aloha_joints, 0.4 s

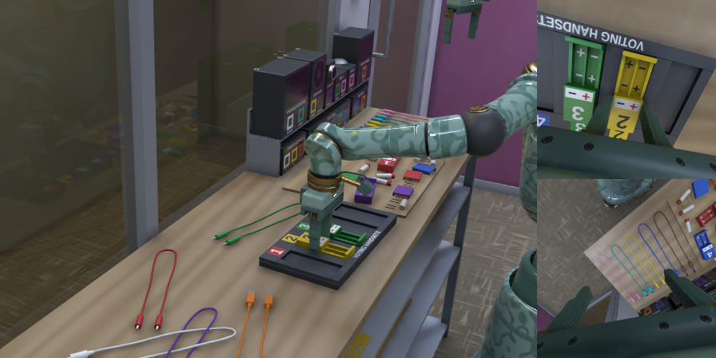R joints 140 38 -105 99 -99 117 -151, 479 -185 1109, 0 0 -100, 19 98 0, 110. L joints 119 96 -119 73 120 -93 16, 344 688 840, 0 0 -100, -18 98 0, 41. Torso joints 244. Base. Camera -379 1810 1555, 56 -73 -40, -78 -62 4
[2.081, 1.670, -2.080, 1.281, 2.087, -1.623, 0.278, 0.37, 2.442, 0.670, -1.833, 1.722, -1.723, 2.039, -2.629, 1.00, 0.244, 0.000, 0.000, 0.000]

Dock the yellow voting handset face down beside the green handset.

[2.080, 1.670, -2.081, 1.284, 2.087, -1.622, 0.281, 0.48, 2.442, 0.670, -1.833, 1.721, -1.723, 2.039, -2.630, 1.00, 0.244, 0.000, 0.000, 0.000]
